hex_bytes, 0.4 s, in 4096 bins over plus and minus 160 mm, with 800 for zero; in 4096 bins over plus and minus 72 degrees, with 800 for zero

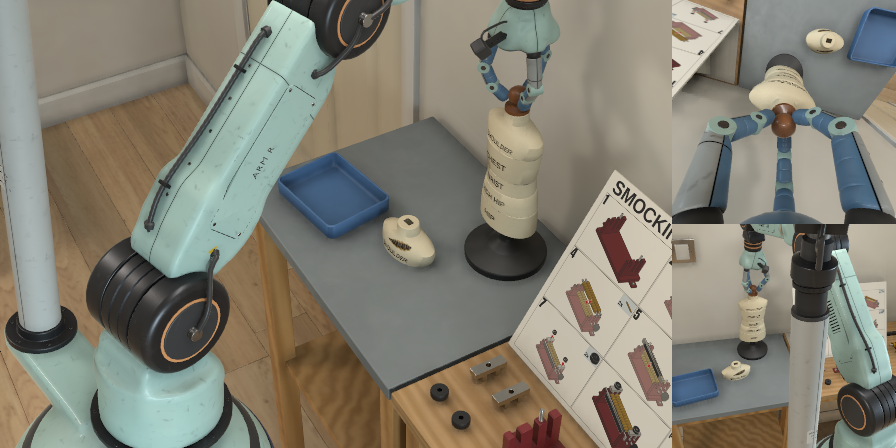R 219 901 1274, 1 100 0, -25 0 97, 24, tips 0 -20 146, 17 10 146, -17 10 146. Base. Camera 1206, -3 67 75, 100 4 0

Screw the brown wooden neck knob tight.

7F78048057FA804D44F09800800800800800800800800800800800800
